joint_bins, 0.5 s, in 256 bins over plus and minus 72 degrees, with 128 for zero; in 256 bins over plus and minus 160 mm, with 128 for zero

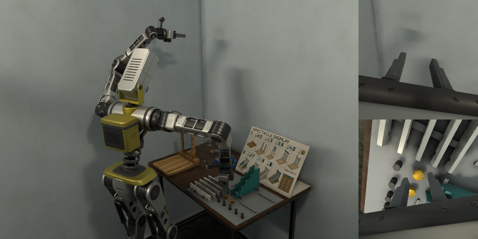R joints 59 98 -110 114 69 -42 -77, 209 -458 56, 1 0 -100, 98 21 1, 37. L joints 136 12 -74 59 -105 64 36, 538 -8 848, 90 -39 -17, -40 -92 0, 48. Torso joints 453. Base. Camera -1162 -1115 1018, 78 53 -33, 55 -84 -6

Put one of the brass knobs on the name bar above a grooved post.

125 122 125 122 125 134 132 85 128 128 128 128 128 128 128 112 128 128 128 128
